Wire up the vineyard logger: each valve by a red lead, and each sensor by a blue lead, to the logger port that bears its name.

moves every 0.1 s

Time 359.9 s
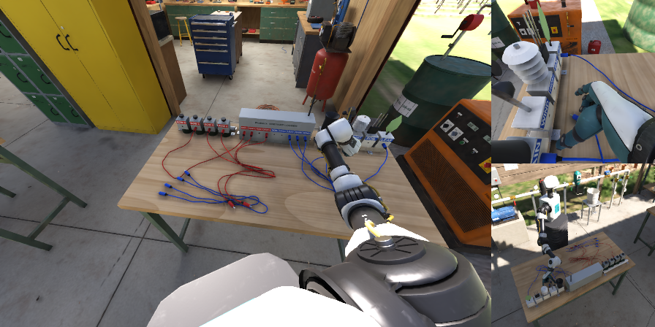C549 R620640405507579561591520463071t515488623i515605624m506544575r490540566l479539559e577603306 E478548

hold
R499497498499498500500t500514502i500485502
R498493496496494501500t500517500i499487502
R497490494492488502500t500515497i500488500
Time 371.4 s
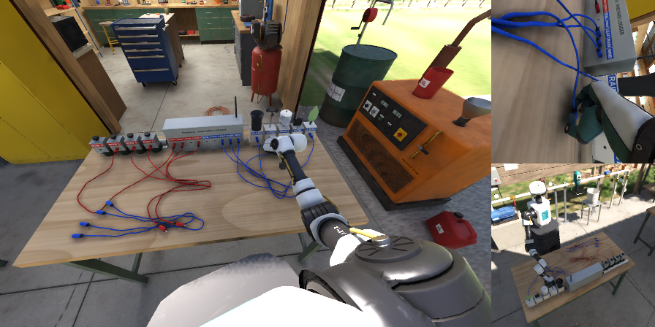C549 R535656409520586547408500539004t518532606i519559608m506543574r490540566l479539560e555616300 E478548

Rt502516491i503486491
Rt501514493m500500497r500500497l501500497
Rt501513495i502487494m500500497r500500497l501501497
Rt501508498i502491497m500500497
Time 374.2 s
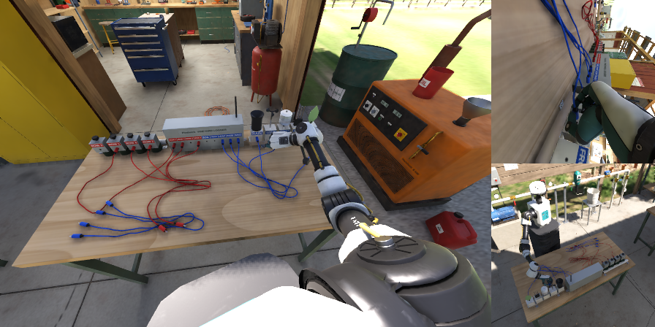C549 R534644414483566573402500478001t518535606i518557607m506545562r490543556l478542551e569607305 E478548

R493499512t502512494i503488493
Rt501511495i502489494
Rt501506497i501493496
Rt501505498
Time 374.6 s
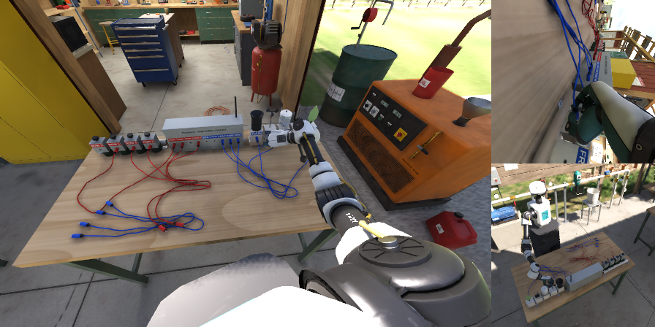C549 R533644416484566574402500479001t518535606i518557607m506545562r490543556l478542551e565606309 E478548

hold
R500498500499502500500i501494496
R500497501498505500500
R500496501498506500500
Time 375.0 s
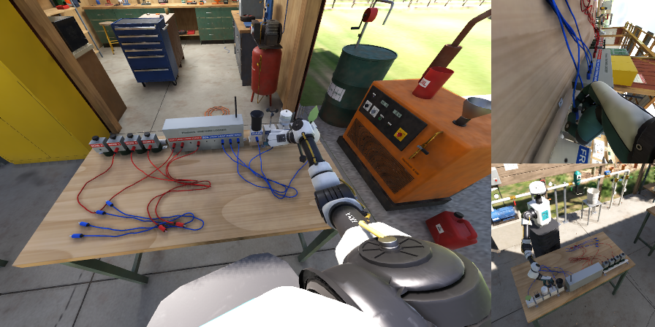C549 R533644417487567573402500482002t519534606i519557607m506545562r490543556l478542551e564606309 E478548

R500497499
hold
hold
hold
R499497500501500500500
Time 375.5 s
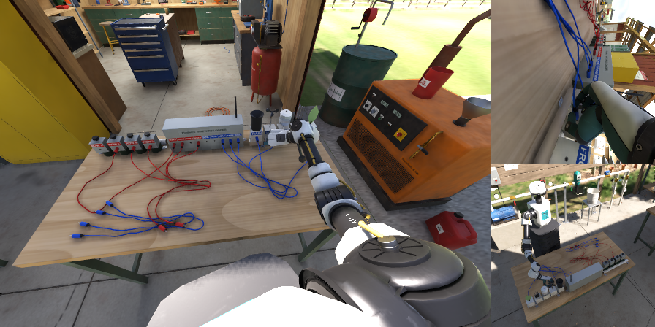C549 R533644417488567573401499484002t519534606i519557607m506545562r490543556l478542551e564607308 E478548

hold
R498497502
R499498503
R499498504
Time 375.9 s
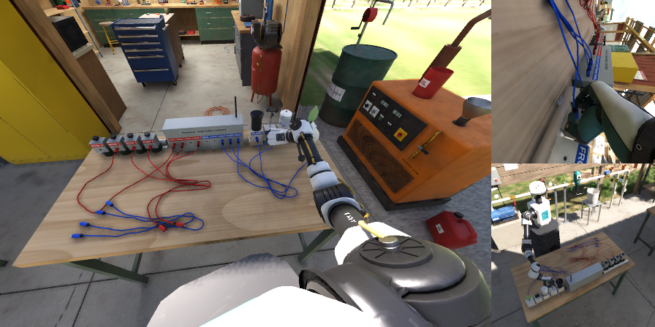C549 R533644418488567573401500484002t519534606i519557607m506545562r490543556l478542551e563606309 E478548

R499498503
Rt500507497i502493496
Rt500508497i502491496
Rt500510496i502490495
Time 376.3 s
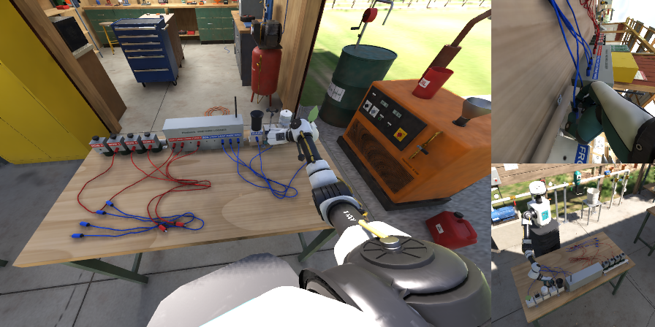C549 R533644419488567573401500484002t518535605i520557607m506545562r490543556l478542551e562605310 E478548

Rt500506498i500493497
Ri500493496
R500498501t501511495i502489494m500500501
R499498504t502517491i504484490
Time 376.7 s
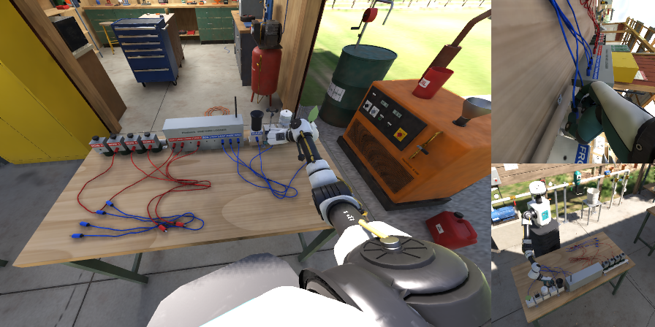C549 R533644419488567573401500484001t518535605i523556607m506545563r490543556l478542551e562605311 E478548

R499498506t502519489i502482488
R498498507t503520489i500481486
R499497508t503520489m500500499
R499497509t504521489i504480486
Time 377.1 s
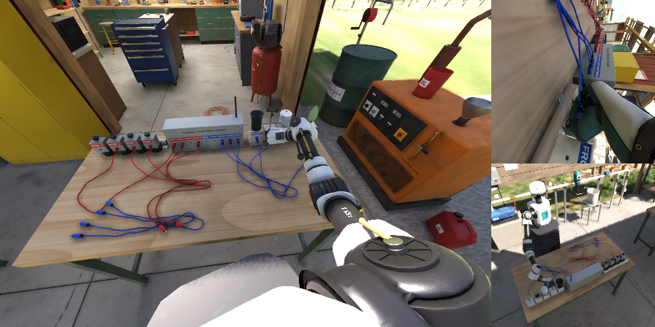C549 R533645421488567573401499484000t519540603i520551604m506546562r490543556l478542551e560603313 E478548

R499494509t502519488i504483489
R499493509501500500500
R499492507t502520486i504482487
Rt502522485i504481486
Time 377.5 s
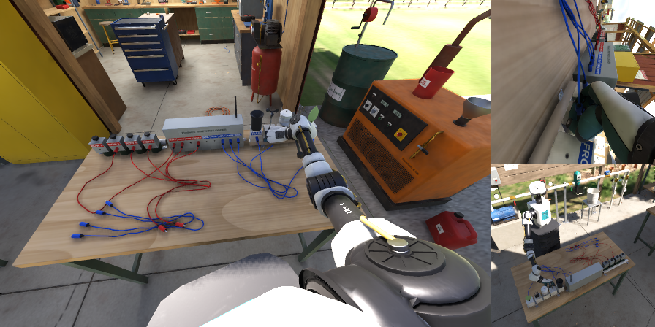C549 R533646424488567573401500484000t519541605i520550606m506546562r490543556l478542551e558601315 E478548

Rt502522484
Ri505480484
Rt503523483i505479483
hold
R499492501t501516489i503487489m500499503r500499502l500499501
R499492499t499502497i500502497m500497505r500499504l500499503
R500487495t498491501i498513501m500499507r500496507l501497506
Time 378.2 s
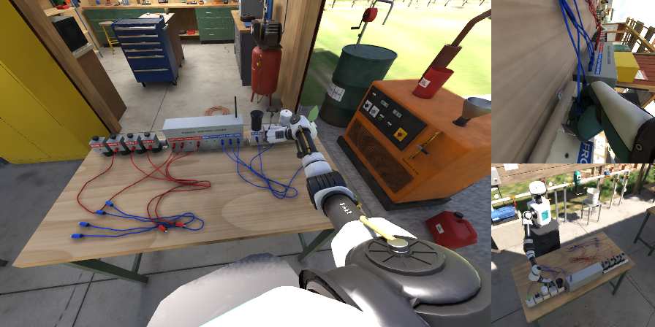C549 R533645424488567573401500484000t519541606i520551606m506544563r490542558l478541552e558601316 E478548

R501481489t498489502i498514501m500499511r500498508l501498507
R501474482t498488502i498512500m500501510r500499506
R503476478t499493500i499506499
R502485483t500498499i500501500m500500501l500500501
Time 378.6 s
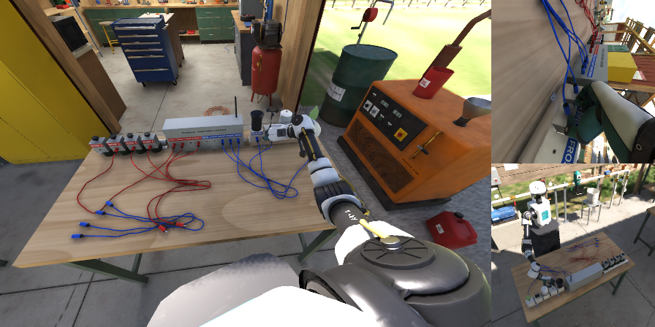C549 R534638419488566574401500484011t517529607i517566608m506544575r490540565l479539559e565605310 E478548

Rt500501499i500498500
hold
hold
hold
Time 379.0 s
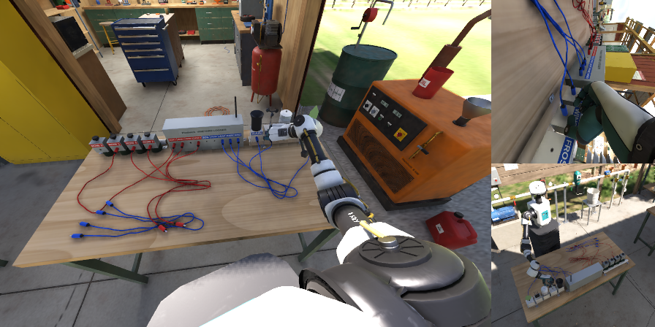C549 R534637417488567574401500484009t517529606i518565608m506543574r490540566l478539559e566605309 E478548

Rt501500501i500501502
Rt501493509i498509511
Rt501478517i497524517
Rt500466516i498533513
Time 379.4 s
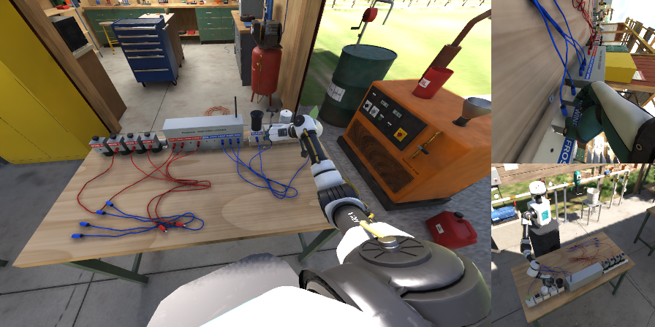C549 R534637417488567574401500484023t518522616i515576620m506543574r490540566l478539559e566605309 E478548

Rt499469508i500527505
Rt498480501i501515500
Rt497490498i500507499
Ri500503499
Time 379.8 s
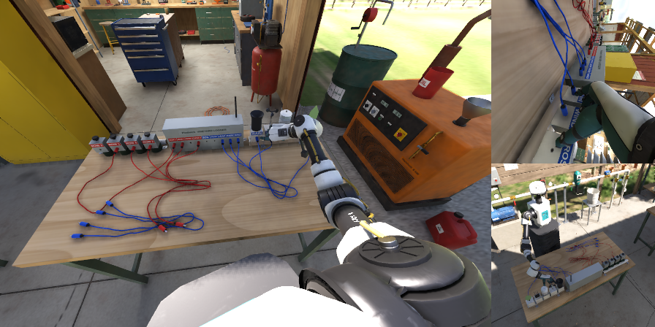C549 R534637417488567574401500484069t516490624i515604624m506543574r490540566l478539559e566605309 E478548

hold
hold
hold
Rt500516502i500484502
Rt500517502i500483502
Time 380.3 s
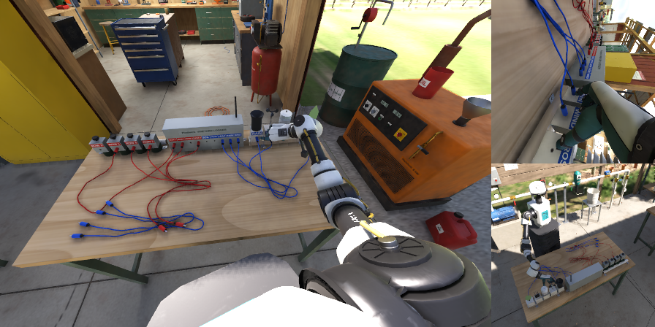C549 R534637417488567574401500484067t515491624i515602625m506543574r490540566l478539559e566605309 E478548

Rt500515501i500485501
Rt500510500i500490500
Rt500510500i500489500
Rt500512500i500489500
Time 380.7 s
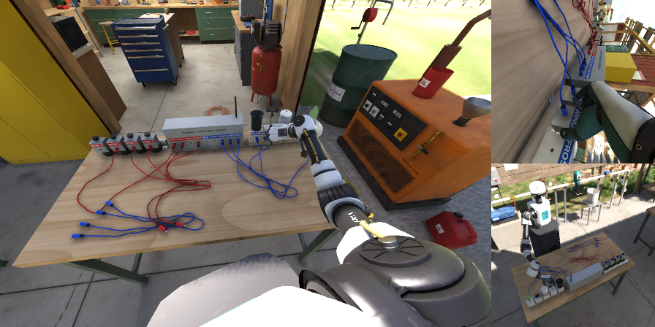C549 R534637417488567574401500484039t515509625i515583626m506543574r490540566l478539559e566605309 E478548

Rt500510500i500489500
Rt500509500i500488500
Rt500509500i500488500
Rt500510500i500493500
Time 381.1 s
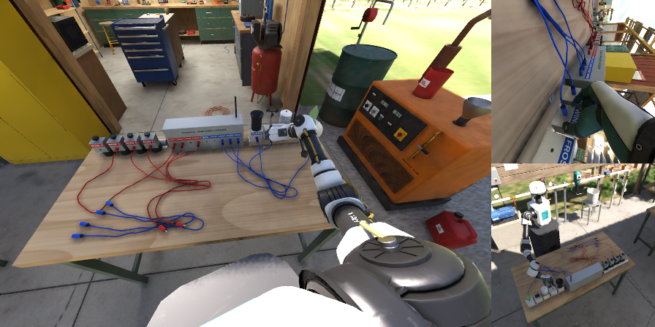C549 R534637417488567574401500484020t515521625i515568626m506543574r490540566l478539559e566605309 E478548

Rt500503499i500495499
Rt502516495i503482494m500500498r500500499l501501499
Rt500504499i500495499m500501500r500500501l501500500
Rt501513497i501489497m500500498r500500499l500500499
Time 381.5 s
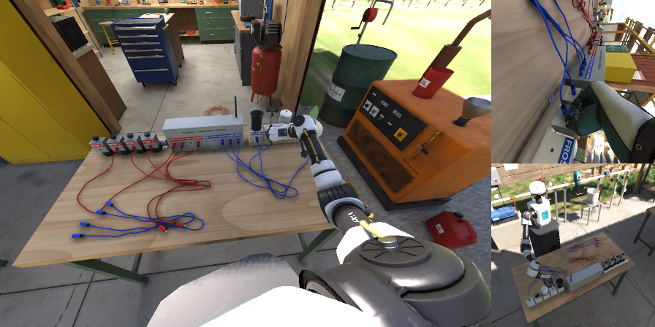C549 R534637417488567574401500484000t516534622i517554623m506543573r490540565l479539559e566605309 E478548

Rt501517494i502486494m500500497r500500497l500500497
Rt500496502i499508502m500500501r500500501l500500501
R499498493r500500502
R500498482501502500500r500500502l500500502
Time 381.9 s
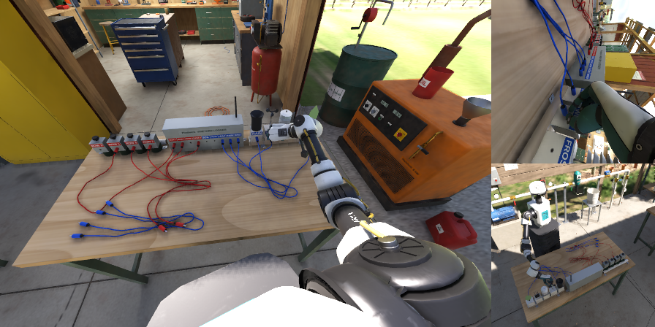C549 R534637417488567574401500484002t516534623i516559624m506543573r490540566l479539559e566606308 E478548

R500502479
R499509487501502500500
R497512499501501500500
R497509502
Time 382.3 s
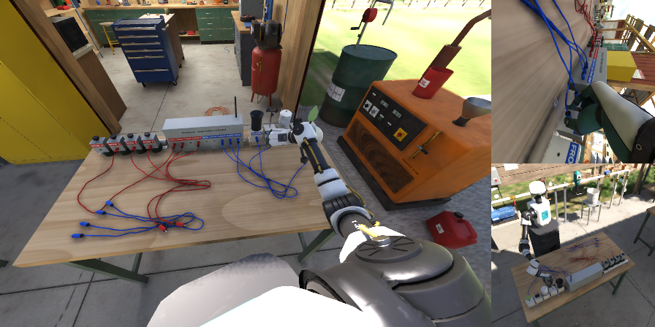C549 R534640413490566575401500487009t516530625i515563625m506544574r490540566l478539559e569609303 E478548

hold
hold
hold
hold
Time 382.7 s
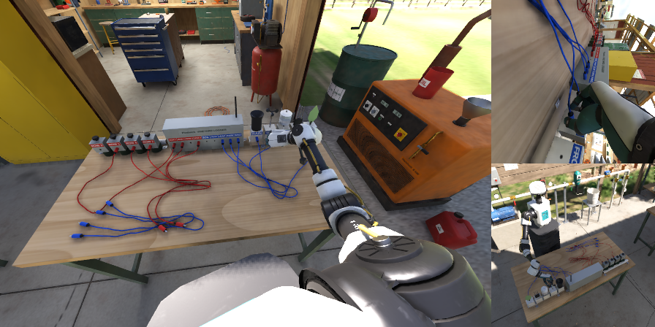C549 R534641413490566575401500487009t516530625i515563625m506544574r490540566l478539559e569610303 E478548

hold
R499498499
R498498500t499506500i500496500
hold
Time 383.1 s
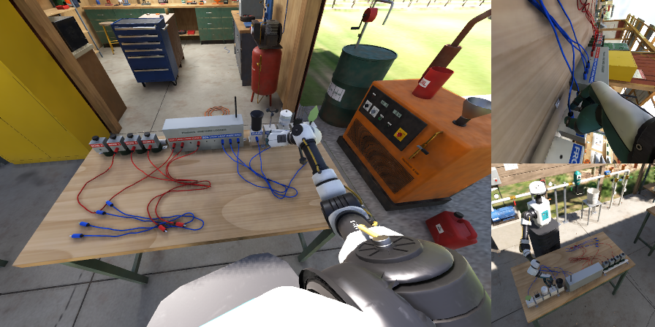C549 R533641413490566575401500487005t515532625i515562625m506544574r490540566l478539559e569610303 E478548

Rt499506500i500495500
Rt500506500i500495500
Rt500505500i500495500
Rt501506500i501495500
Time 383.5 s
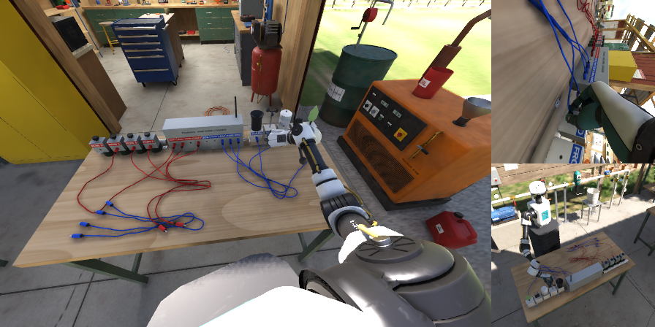C549 R533641413490566575401500487000t515538625i516557626m506544574r490540566l478539559e568610303 E478548

Rt501504498i501496498
Rt501508497i502492497m500500498r500500498l501500498
Rt501515495i502486495m500500497r500500497
Rm500500497r500500497l501501497
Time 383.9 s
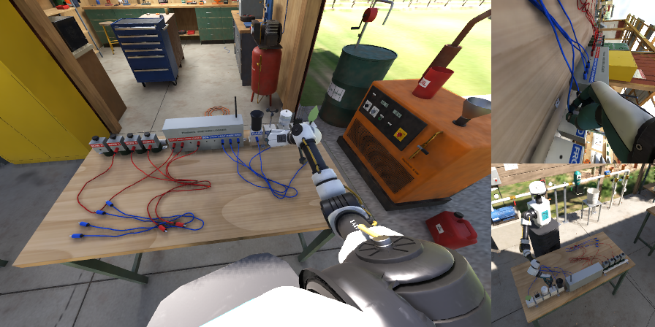C549 R533641413490566575401500487000t515539625i516556626m507544572r490540564l479539558e568610303 E478548

Rm500500497r500500497
R500497500t501512496i502489496m500500497r500500497l501500498
R501497501t500508498i501492498m500500497r500500497l500500498
R501497504m500500497r500500497l500500498
